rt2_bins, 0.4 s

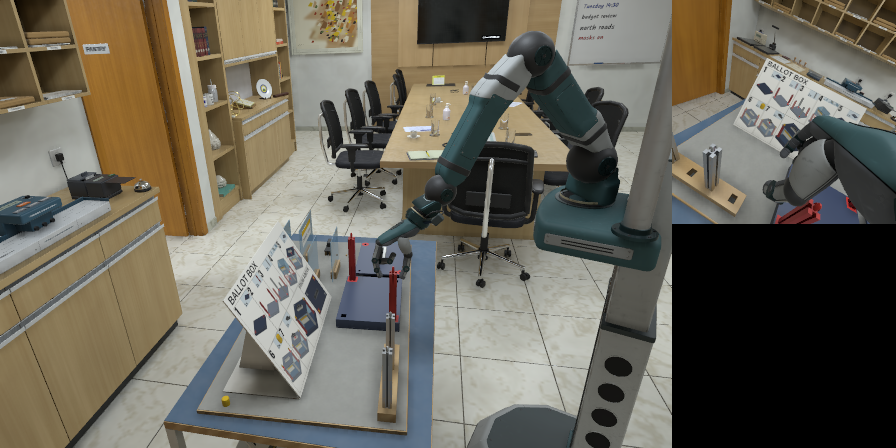R 419 414 237, -12 28 -95, 92 40 0, 24, tips 15 20 124, 15 74 125, 6 44 74. Base. Camera -14 1274 807, 52 -75 -41, -83 -55 -4

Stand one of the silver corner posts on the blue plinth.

0 105 177 123 146 135 129 192 128 128 128 128 128 128 128 128 128 128 128 128
